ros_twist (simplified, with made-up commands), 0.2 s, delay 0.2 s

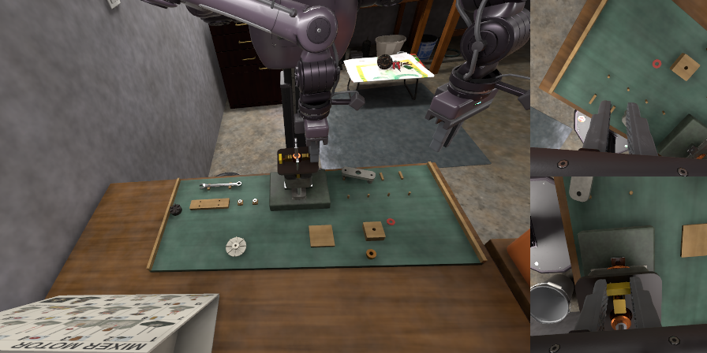R 398 17 171, 0 0 -100, 100 4 0, 23. L 450 276 230, 0 -1 -100, 52 -85 0, 16. Base. Camera 879 -22 623, -66 -13 -74, -6 99 -13

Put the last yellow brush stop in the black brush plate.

right_twist: {linear: {x: 0.001, y: -0.001, z: -0.008}, angular: {x: 0.00, y: 0.00, z: 0.00}}
right_gripper: {position: 0.018}
left_twist: {linear: {x: 0.000, y: 0.000, z: 0.000}, angular: {x: 0.00, y: 0.00, z: 0.00}}
left_gripper: {position: 0.016}
cmd_vel: {linear: {x: 0.000, y: 0.000}, angular: {z: 0.00}}
